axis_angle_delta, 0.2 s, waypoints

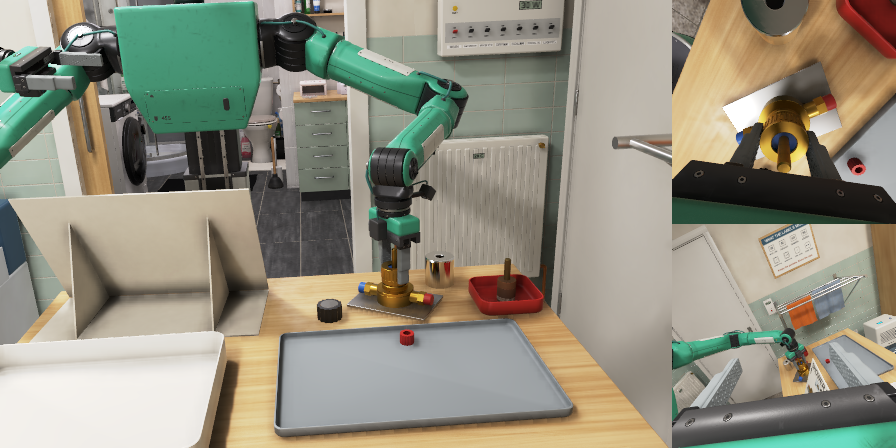R 559 -125 473, 13 99 -7, 96 -14 -23, 110. L 581 404 68, 0 0 -100, 92 39 0, 52. Base. Camera 1676 222 551, -94 6 -32, 8 100 -4

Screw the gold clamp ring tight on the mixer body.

right position: 0.0 0.0 0.0
left position: 0.0 0.2 0.0; rotation: 0.01 -0.01 -1.00 27.0; gripper: 4.2
base: 0.0 0.0 0.0
